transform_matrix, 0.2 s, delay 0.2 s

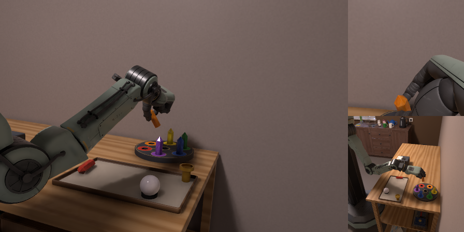R 804 84 952, 41 46 -79, 90 -7 42, 9, tips 19 37 149, 21 75 150, 9 54 76, -14 52 68. Base. Camera 104 -469 1098, 82 54 -16, 56 -83 7
matrix: -0.137 0.904 0.405 0.804 0.883 -0.074 0.464 0.084 0.450 0.421 -0.788 0.952; gripper: 0.009; thumb: 0.019 0.037 0.149; index: 0.021 0.075 0.150; middle: 0.009 0.054 0.076; ring: -0.014 0.052 0.068
base: 0.000 0.000 0.000

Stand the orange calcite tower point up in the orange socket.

matrix: -0.039 0.972 0.234 0.842 0.760 -0.123 0.638 0.108 0.649 0.202 -0.734 0.945; gripper: 0.000; thumb: 0.020 0.053 0.144; index: 0.023 0.061 0.146; ring: -0.014 0.051 0.068
